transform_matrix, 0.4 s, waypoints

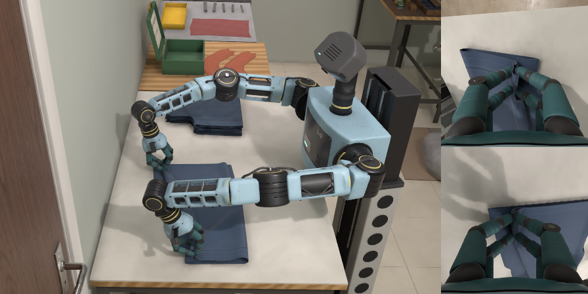R 574 -238 830, -26 4 -96, -95 17 26, 0, tips 18 -9 129, 19 7 128, -19 8 129, -19 -7 129. L 536 183 832, -45 8 -89, 88 -15 -46, 0, tips 19 9 128, 19 -7 129, -19 -9 130, -19 7 128. Base. Camera 730 1233 1914, -20 -80 -56, -98 22 3
right matrix: -0.171 -0.951 -0.259 0.574 -0.985 0.165 0.044 -0.238 0.000 0.262 -0.965 0.830; gripper: 0.000; thumb: 0.018 -0.009 0.129; index: 0.019 0.007 0.128; middle: -0.019 0.008 0.129; ring: -0.019 -0.007 0.129
left matrix: 0.168 0.875 -0.454 0.536 0.986 -0.150 0.076 0.183 -0.001 -0.460 -0.888 0.832; gripper: 0.000; thumb: 0.019 0.009 0.128; index: 0.019 -0.007 0.129; middle: -0.019 -0.009 0.130; ring: -0.019 0.007 0.128
base: 0.000 0.000 0.000

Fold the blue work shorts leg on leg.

right matrix: -0.170 -0.959 -0.226 0.583 -0.985 0.165 0.043 -0.240 -0.004 0.230 -0.973 0.828; gripper: 0.022; thumb: 0.018 -0.020 0.131; index: 0.019 0.020 0.131; middle: -0.019 0.020 0.131; ring: -0.019 -0.020 0.131
left matrix: 0.168 0.905 -0.390 0.544 0.986 -0.155 0.065 0.182 -0.002 -0.395 -0.919 0.833; gripper: 0.021; thumb: 0.019 0.020 0.132; index: 0.019 -0.020 0.131; middle: -0.019 -0.020 0.132; ring: -0.019 0.020 0.132
